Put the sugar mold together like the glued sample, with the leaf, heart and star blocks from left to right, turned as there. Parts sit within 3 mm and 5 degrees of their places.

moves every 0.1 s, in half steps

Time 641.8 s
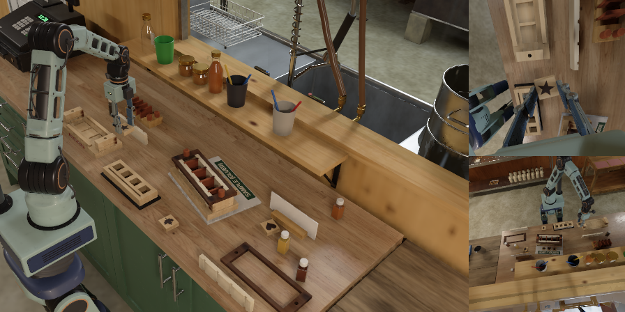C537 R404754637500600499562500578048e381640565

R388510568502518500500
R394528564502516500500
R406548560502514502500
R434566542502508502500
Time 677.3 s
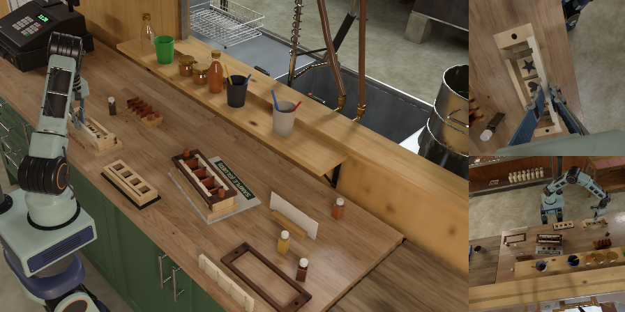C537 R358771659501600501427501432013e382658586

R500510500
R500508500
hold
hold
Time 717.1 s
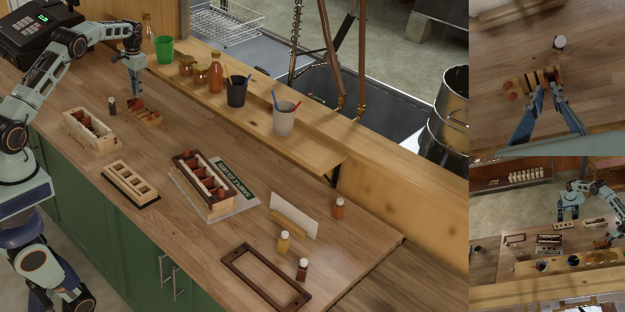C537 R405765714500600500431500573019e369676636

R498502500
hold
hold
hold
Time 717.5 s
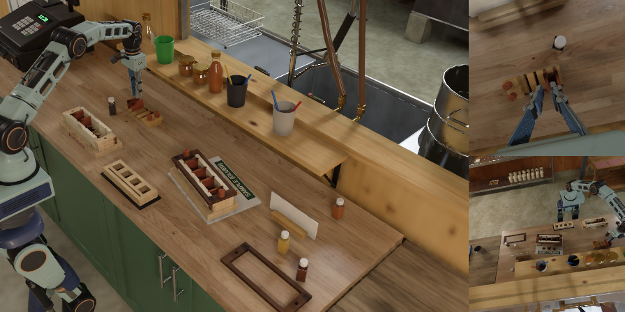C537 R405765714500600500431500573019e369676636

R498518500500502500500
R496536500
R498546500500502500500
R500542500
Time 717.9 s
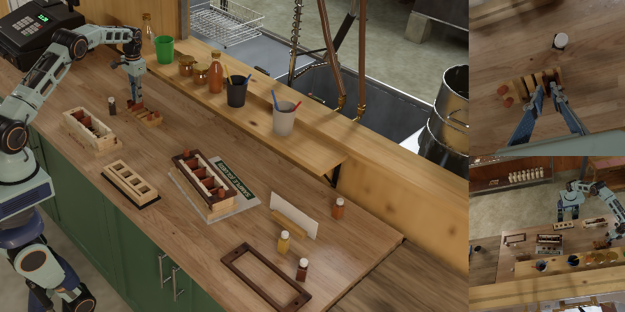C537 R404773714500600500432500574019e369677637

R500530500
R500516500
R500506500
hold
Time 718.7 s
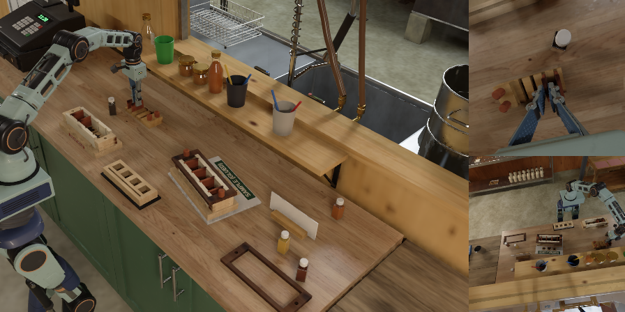C537 R404776714500600500432500574007e370679637

hold
hold
hold
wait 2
R500476500
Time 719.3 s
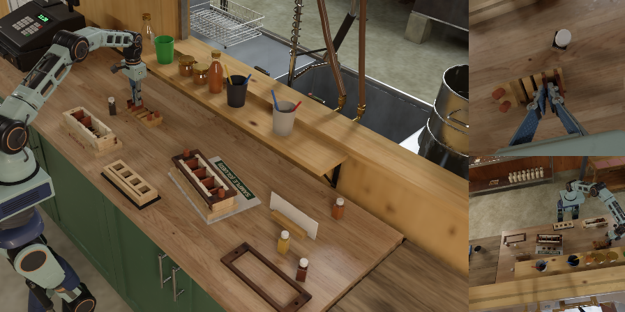C537 R404776713500600500432500574007e370679637

R500448498
R498416494
R494400486
R484404462
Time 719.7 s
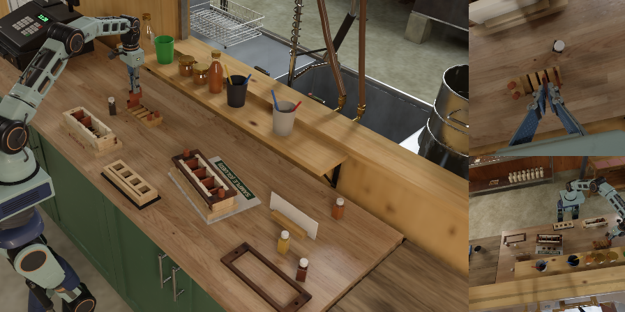C537 R403757711500600501432500574007e368671634

R474424436
R466450412
R458474396
R456492388498498500500
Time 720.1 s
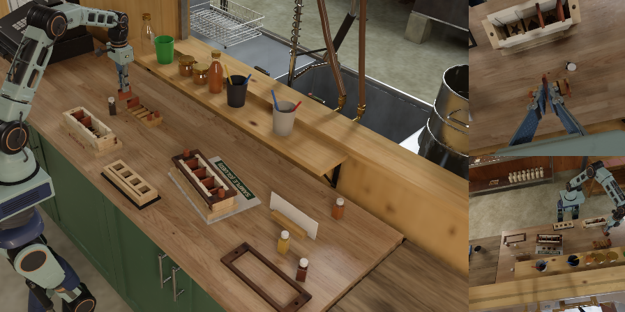C537 R396748691501600501432500574007e361651618

R456498386
R456500386496498502500
R456502388
R456506390498498502500
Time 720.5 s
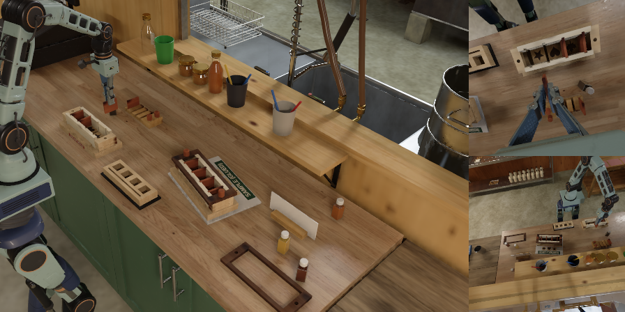C537 R386749667501600501431500573007e353637600

R458510394
R466518414
R474524438
R486526466
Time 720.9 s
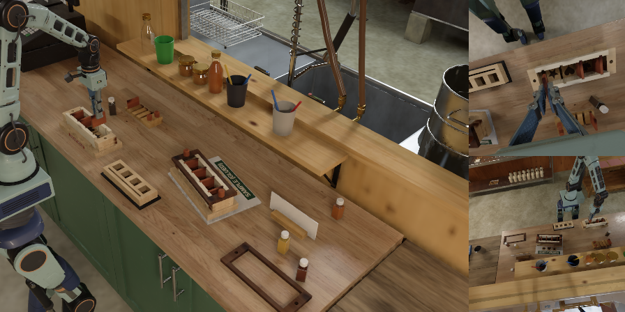C537 R379753650500600501431500572007e346631587

R494524486
R500518496
R500512500
R500506500
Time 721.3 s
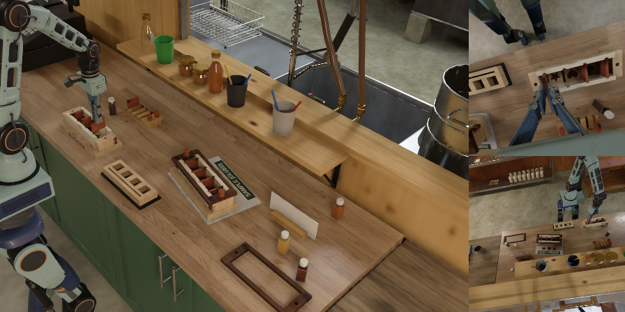C537 R379756649500600500431500572007e347631588

R500504500
R500504500
hold
hold
hold
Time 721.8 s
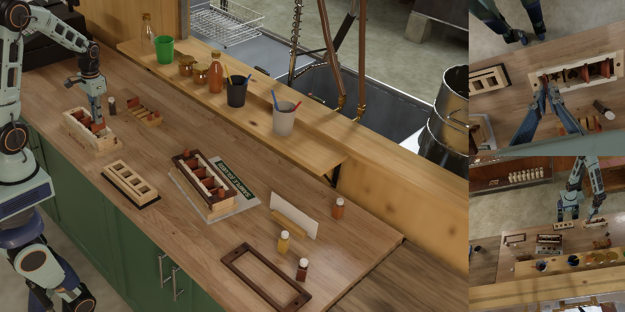C537 R379757649500600500431500572007e347631588

R502504502
R504508502
R504508502500498498500
R502506500
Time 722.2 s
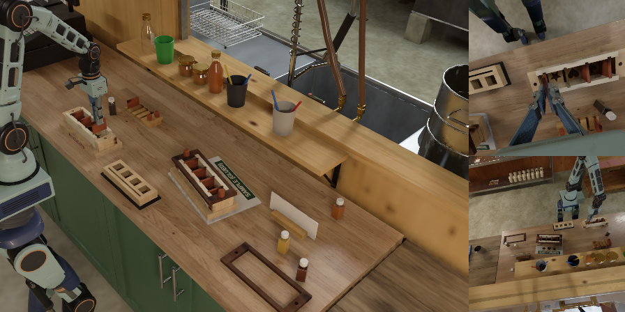C537 R380758649500600500431500572007e348632589

R498506498500500500500
R500508500
R500512500
R500514500
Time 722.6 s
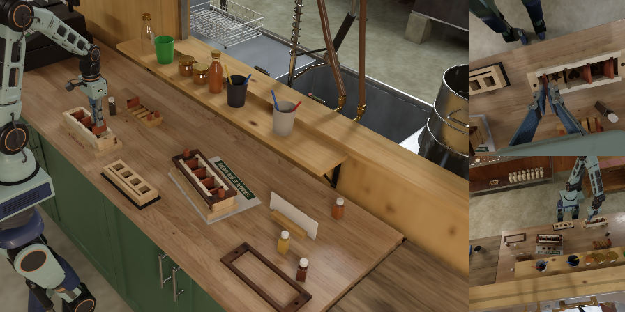C537 R379760649500600500431500572007e348632590

hold
R500502500
hold
hold
R500514500
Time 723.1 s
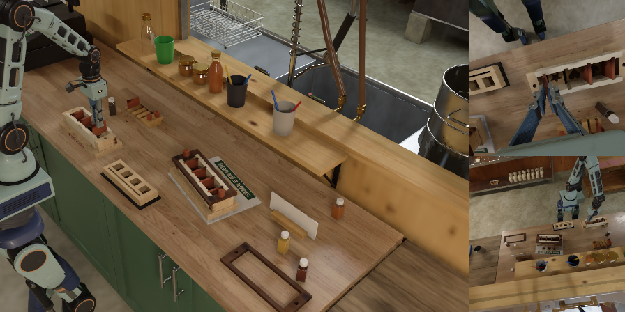C537 R379761649501600500431500572007e349632591

R500528498
R500534500
R500528500
R500520500
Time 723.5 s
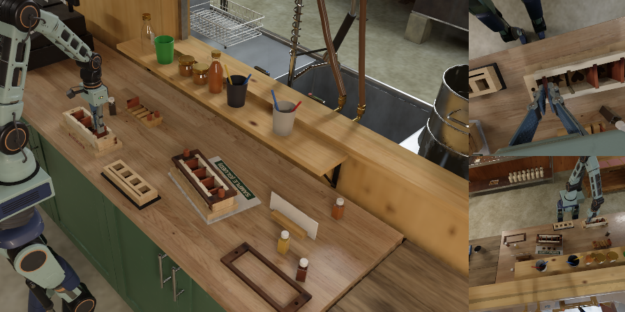C537 R379768649500600500431500572007e351634595

R500516500
R500514500
R500514500
R500512500
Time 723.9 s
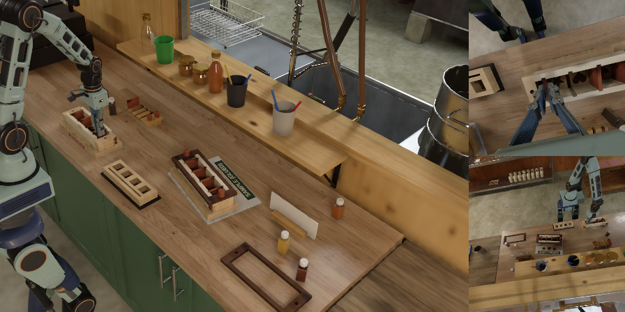C537 R379771649500600500431500572007e352635597

R500508500
hold
hold
R500506500500500500510
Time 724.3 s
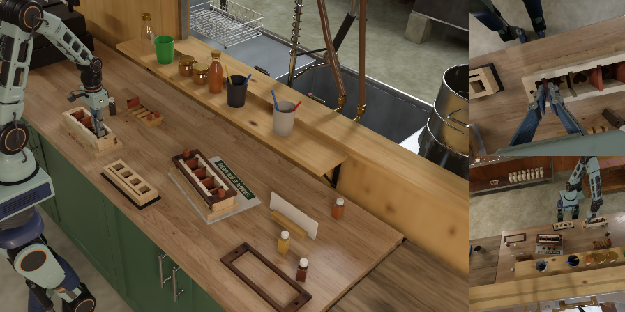C537 R379771649500600500431500572007e352635597

R500506500500500500509
hold
hold
hold
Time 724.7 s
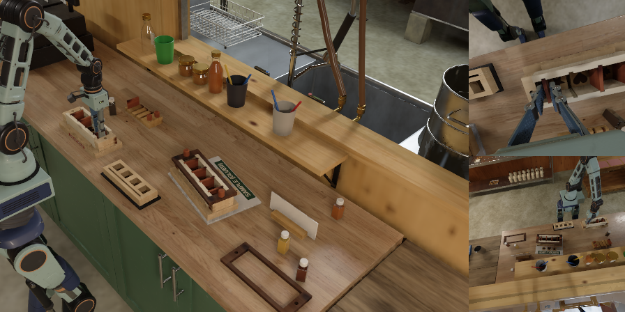C537 R379772649500600500431500572016e353636598

hold
R500466502
R502434508500500500503
R510428536
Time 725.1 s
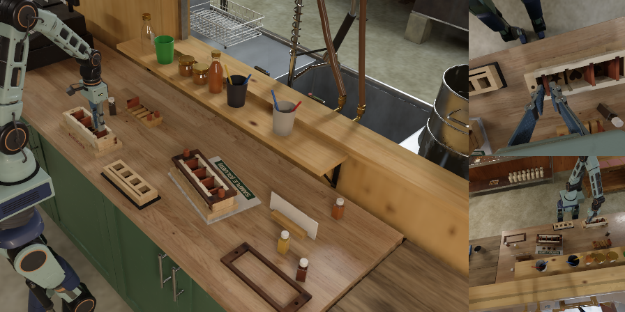C537 R380763650501600500431500572018e350634594

R520444568
R528466600
R532484618
R536496626500502500500
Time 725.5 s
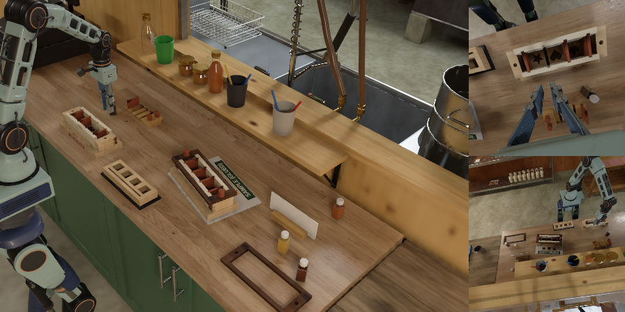C537 R386756672500600499431500572019e354638602

R536500626
R536500624
R536502624
R536508624502502500500
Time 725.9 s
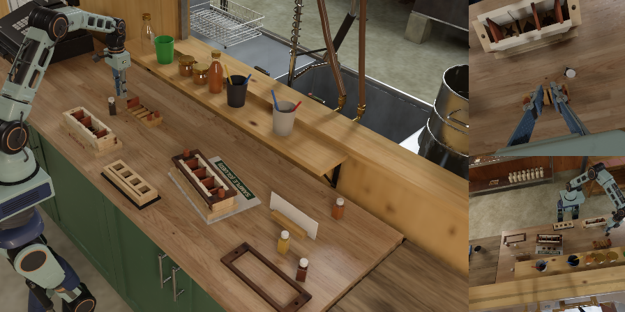C537 R394756699500600499431501573019e361653621

R534514618
R528524600
R520530574
R512532542
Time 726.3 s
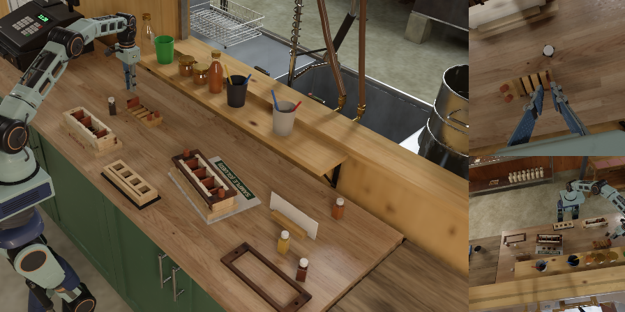C537 R399761718500600499432501573019e366676638

R506526518
R502518506
R500510502
R500506500
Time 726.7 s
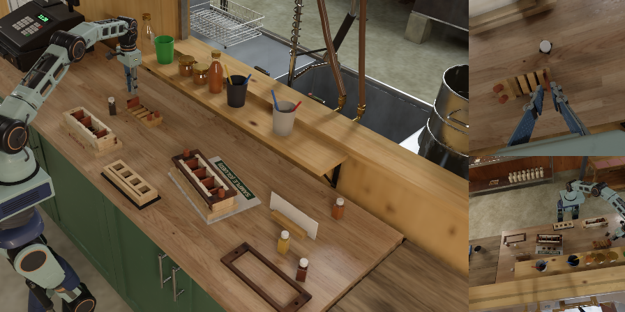C537 R399765720500600499432500573019e367680640

hold
hold
R500520500500502500500
R498540502
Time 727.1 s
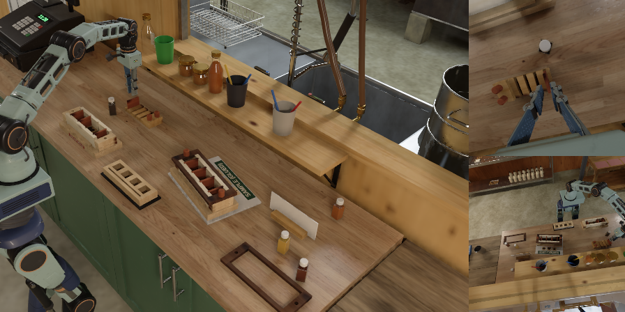C537 R399768719500600500432500574019e367681640

R498548502
R500540500
R500528500
R500518500
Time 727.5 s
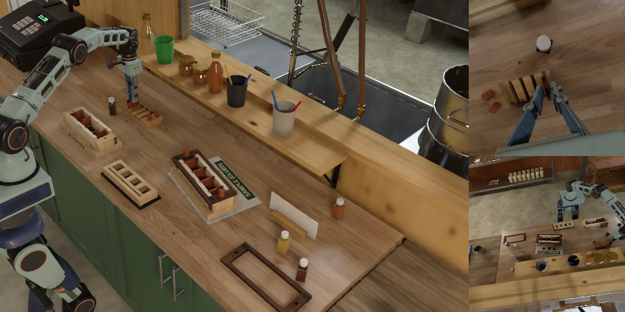C537 R399775720500600500432500574019e367684641

hold
hold
hold
R500500500500500500481
hold
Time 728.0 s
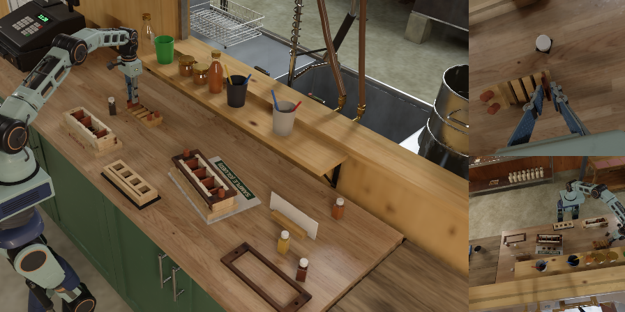C537 R399776720500600500432500574019e367684641

hold
hold
hold
hold
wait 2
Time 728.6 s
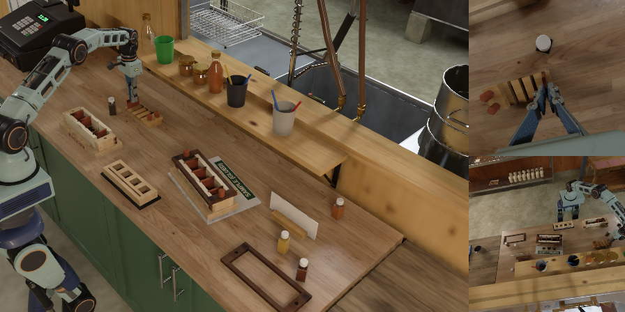C537 R399776720500600500432500574007e367684641

R500472500
R500442498
R496408492
R490392478
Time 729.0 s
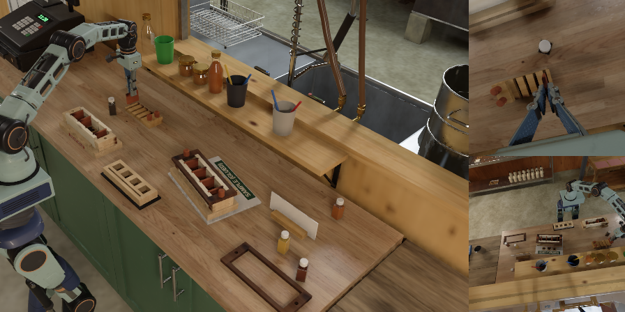C537 R399765719500600500432500574007e366679639

R474402448
R460428418e478384424
R450460398
R444482386498498500500
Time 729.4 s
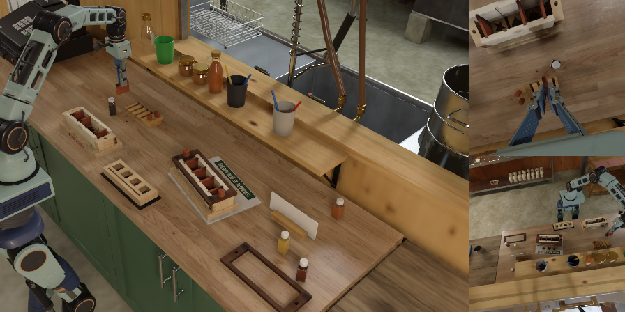C537 R391748703501600501433500574007e361655624

R440496380
R440500380498498502500
R442504380498498502500
R444510382
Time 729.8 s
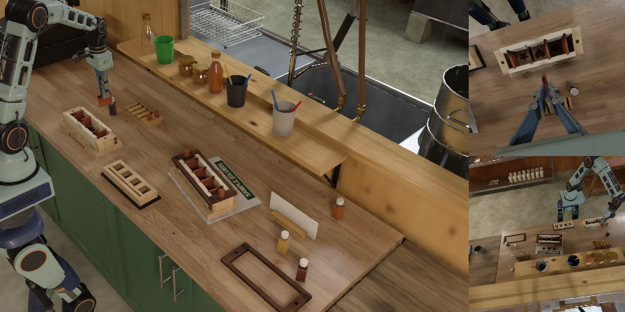C537 R378748678501600501431500573007e351638603

R452518400
R464526424
R480528456
R490526482
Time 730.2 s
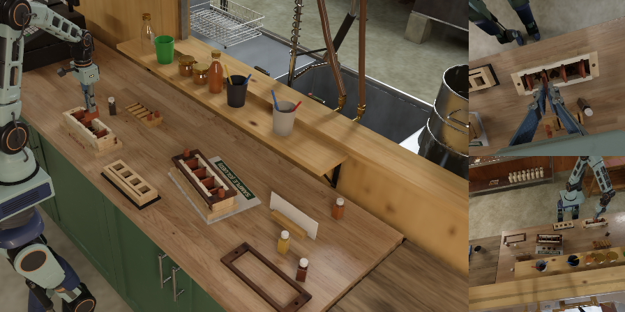C537 R370753660500600501431500573007e346632592

R498520496498498500500
R500514500
R500508500
R500504500
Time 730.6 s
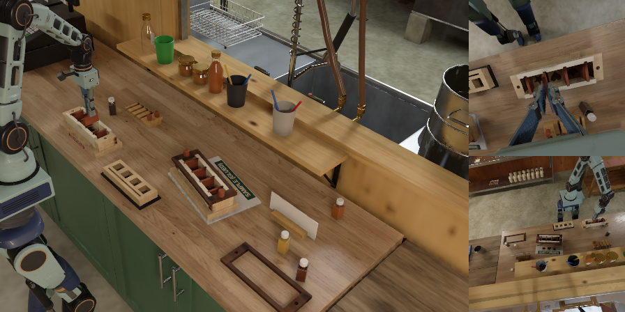C537 R370756660500600500431500572007e347633594

R500502500
R500502500
hold
hold
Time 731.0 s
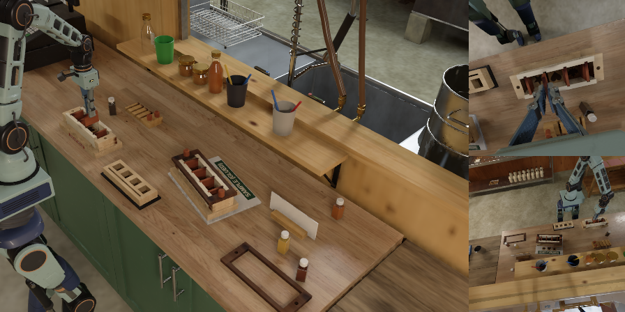C537 R370757660500600500431500572007e347633594

hold
R498504500500502502500
R498510500
R500510500
R500506498
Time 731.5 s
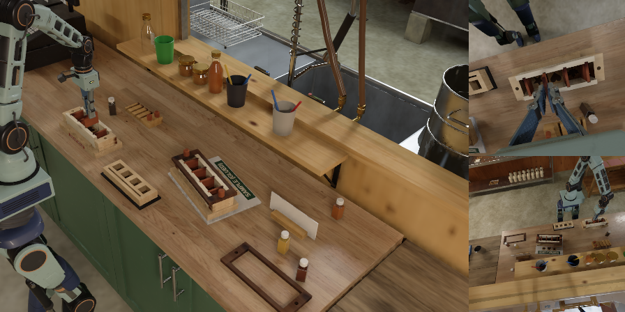C537 R370758660499600500431500573007e347634595

R500506498
R500508500
R500512500
R500516500
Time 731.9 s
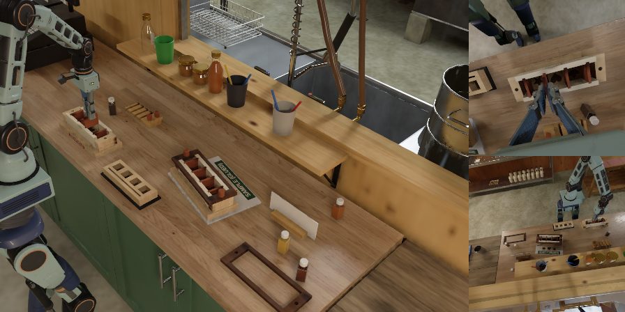C537 R370760660499600500431500573007e348634596

hold
R500502500502500500500
hold
hold
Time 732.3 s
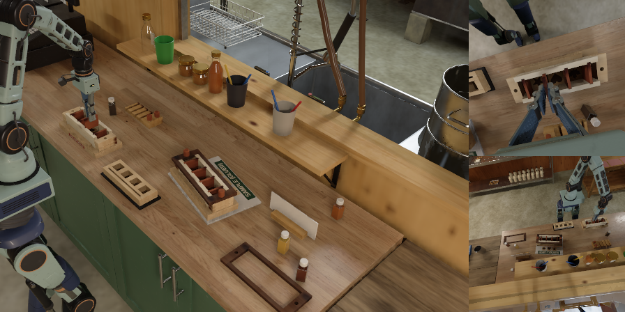C537 R370761660499600500431499573007e348634596

R500514500
R500528500
R502532500
R500528500
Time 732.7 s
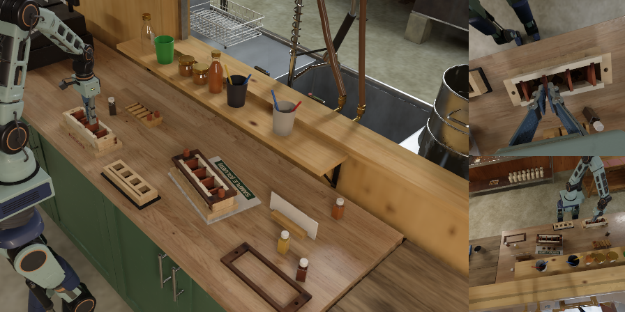C537 R370766660499600500431499573007e350636599

R500522500
R500516500
R500514500
R500514500
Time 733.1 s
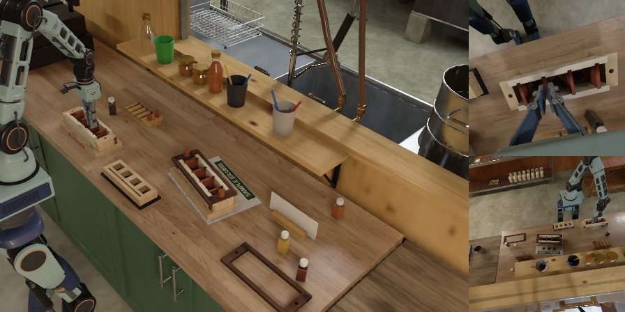C537 R370770660499600500431499573007e351637601

R500512500
R500508500
hold
hold
R500508500500500500510
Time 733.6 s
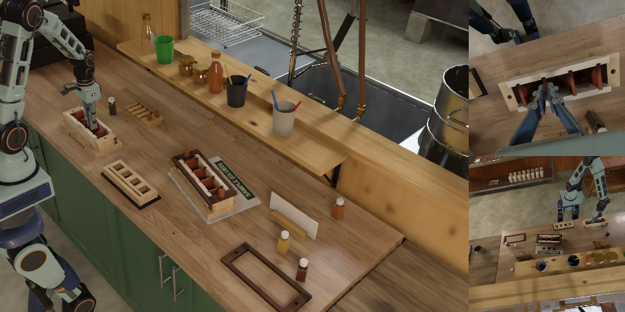C537 R370771660500600501431499573007e351637602

R500508500500500500509
hold
hold
hold
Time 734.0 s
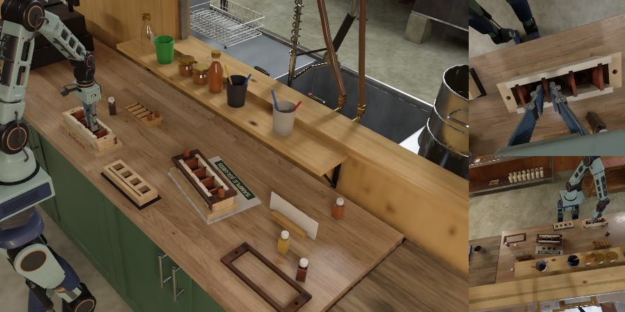C537 R370772660499600500431499573016e351638603

hold
hold
R502468498
R506438494500500500540
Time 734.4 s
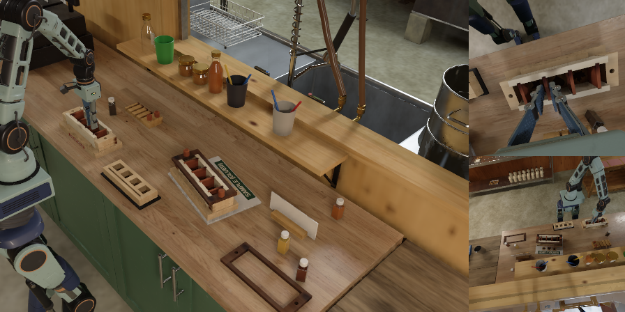C537 R370767660500600501431499573016e350637601

R522430476500504500540
R544442456498508500540
R566462434498516500540
R578480420500524502540
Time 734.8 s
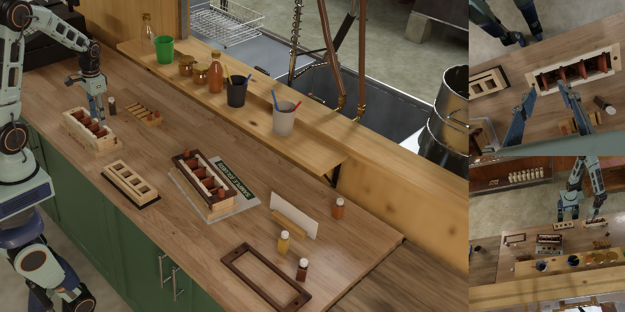C537 R381756648500600501438499579061e348632589

R584494414500530502540
R586498414498532500540
R586502412498534498536
R586500412498536498500
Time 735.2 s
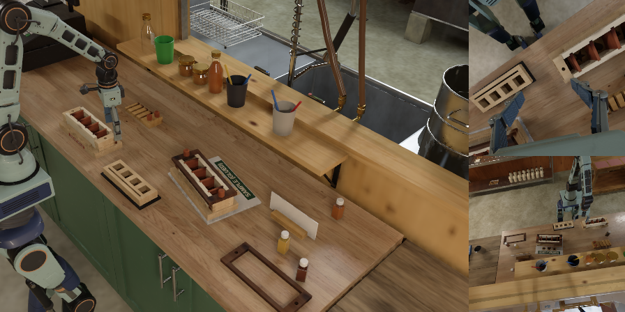C537 R400756629499600501460499591117e350631583

R586500412500536500500
R584500414500536500500
R586500412498536498500
R584500414498534498500
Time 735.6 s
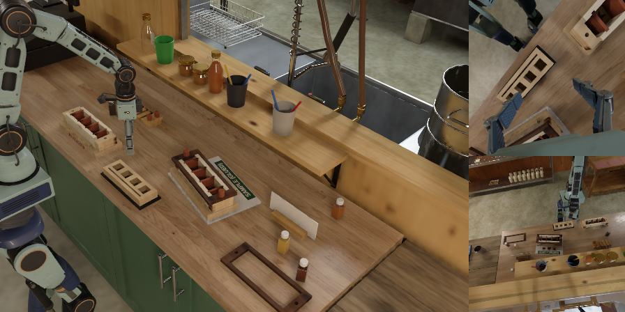C537 R418756610499600501486499599118e355631580

R582500416498530498500
R578500422498524500500
R560500442498516500500
R540500460498510498500
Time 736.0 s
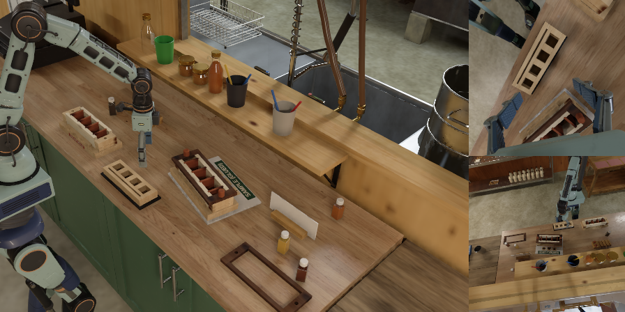C537 R433756595499600501502499600118e364634580

R518500480
R506500494500502498500
hold
hold
hold
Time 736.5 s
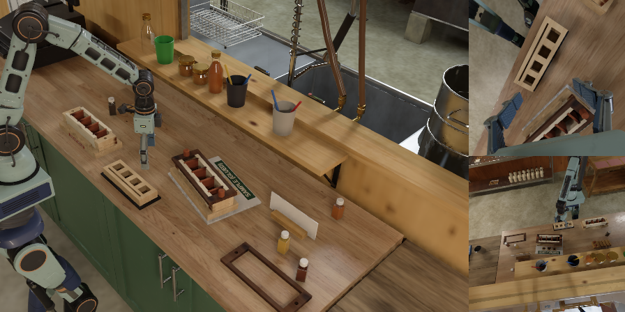C537 R435756594500600501503499600118e365634580

B500497500
B500492500
R500500498 B500485500
B500480500
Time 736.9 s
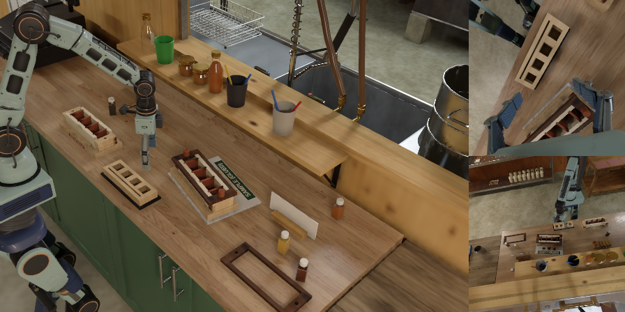C537 R437756592500600501503499600118e367634577

B500475500
B500472500
B500468500
B500466500
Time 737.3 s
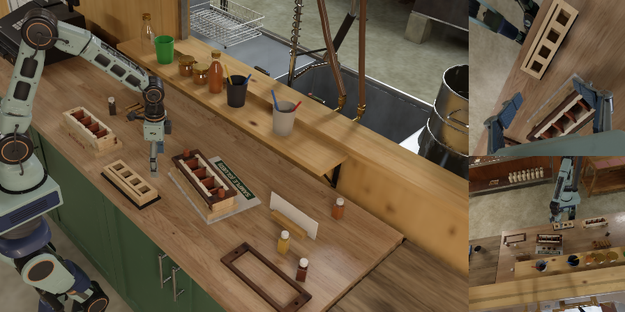C537 R445756583500600501503499600118e375634569

B500464500
B500465500
B500465500
B500467500
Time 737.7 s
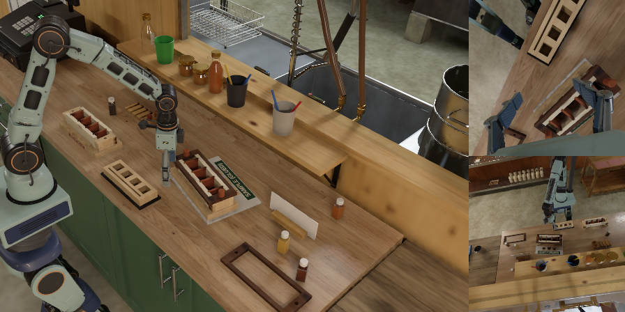C537 R456756572500600501503499600118e386634557

B500469500
B500473500
B500477500
B500482500
